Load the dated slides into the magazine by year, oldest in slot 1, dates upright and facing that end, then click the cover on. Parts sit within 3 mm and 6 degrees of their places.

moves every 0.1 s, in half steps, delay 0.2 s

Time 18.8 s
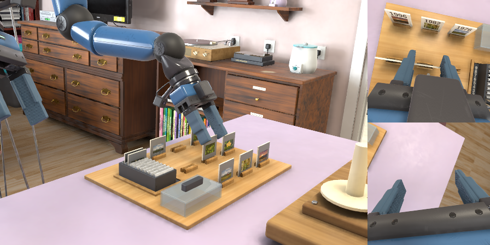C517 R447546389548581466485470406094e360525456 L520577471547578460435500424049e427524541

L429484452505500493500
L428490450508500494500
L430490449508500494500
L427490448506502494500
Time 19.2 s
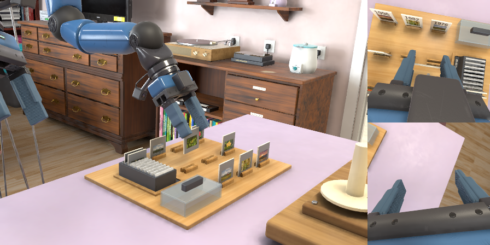C517 R447546389548581466485470406094e360525456 L506572461551578464435507424049e421525540

L428490450506502494500
L435492455506500494500
L446494463504500495500
L464500474503500496500
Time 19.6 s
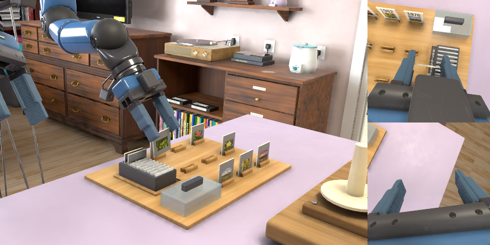C517 R447546389548581466485470406094e360525456 L491570450555577468435514425049e418525537

L478506484502500499500
hold
L497502499
hold
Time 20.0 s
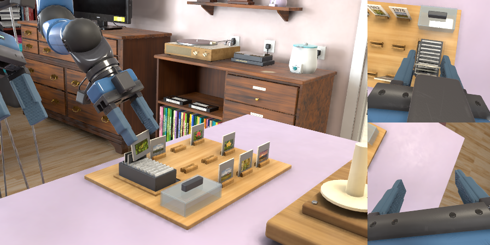C517 R447546389548581466485470406094e360525456 L483570445556577470436517425049e417525536

hold
L500510500
L500518500501500502500
L500514500
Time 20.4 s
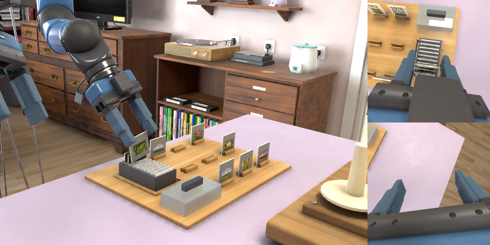C517 R447546389548581466485470406094e360525456 L483571445556577470436517425049e417525535

L500508500497500504500
L501508502490500507500
L503510505484500513500
L504518507484500513500
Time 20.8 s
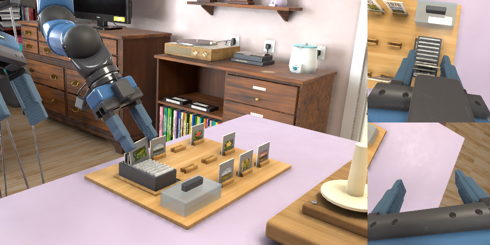C517 R447546389548581466485470406094e360525456 L484574445553578468435513425049e418525536

L506524506488500511500
L504524503492500506500
L501518502496500502510
L501512502
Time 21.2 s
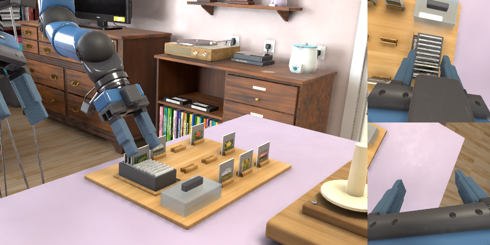C517 R447546389548581466485470406094e360525456 L485579446547579460435500424049e418525539

hold
L500500500
hold
hold
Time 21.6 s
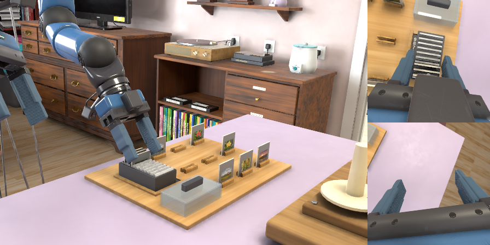C517 R447546389548581466485470406094e360525456 L485580446547578460435500424059e418525539

hold
hold
hold
L509488500
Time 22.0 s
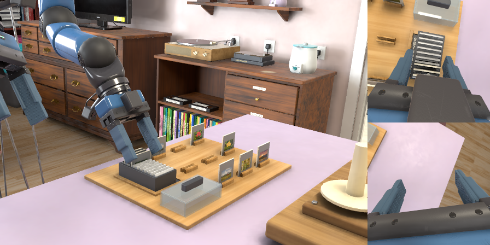C517 R447546389548581466485470406094e360525456 L485580446547578460435500424059e418525539

L522478499
L547482495
L571490494497500499500
L587494492
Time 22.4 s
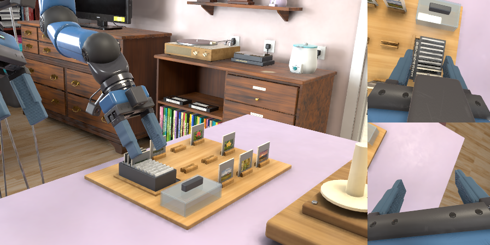C517 R447545389548581466485470406094e360525456 L490577446547578460435500424059e420525537

L593496491499500498500
L596494492499500498500
L592494494498500496500
L583494494
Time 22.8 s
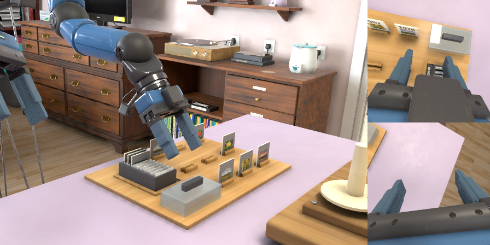C517 R447546389548581466485470406094e360525456 L510576444548577459435500424059e431521529

L570496495499500498500
L550496496
L533498498499500498500
L515498499
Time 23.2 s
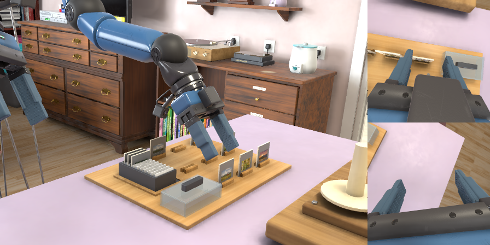C517 R447546389548581466485470406094e360525456 L526576443549576458435500424059e441515523

hold
hold
hold
L500520500
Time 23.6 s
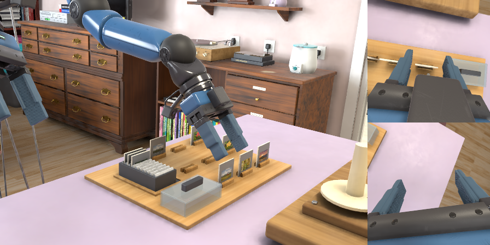C517 R447546389548581466485470406094e360525456 L528575443549576458435500424059e442514522

L500538500501500502487
L500530500
hold
hold
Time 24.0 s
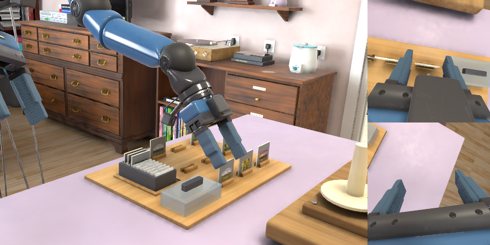C517 R447546389548581466485470406094e360525456 L528581442549576458435500424059e444513520

hold
hold
hold
L500500500500500500496
